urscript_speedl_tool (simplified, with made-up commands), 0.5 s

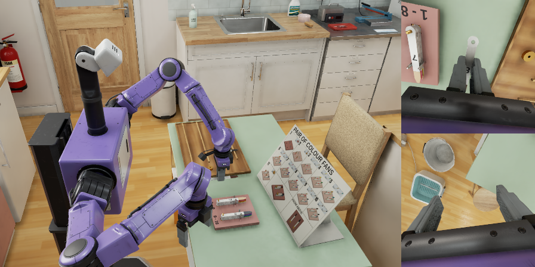R -8 858 739, 0 100 0, 66 0 75, 94. L 95 1032 1191, -1 100 1, -17 -1 99, 13. Base. Camera 1910, 1 56 83, 100 -1 0

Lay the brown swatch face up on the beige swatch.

right: speedl(in_tool([0.000, 0.000, 0.000, 0.00, 0.00, 0.00]), a=5)
right: rq_move(0)
left: speedl(in_tool([-0.014, -0.140, 0.020, 0.00, 0.00, 0.00]), a=5)
left: rq_move(255)
set_base([0.000, 0.000, 0.000])
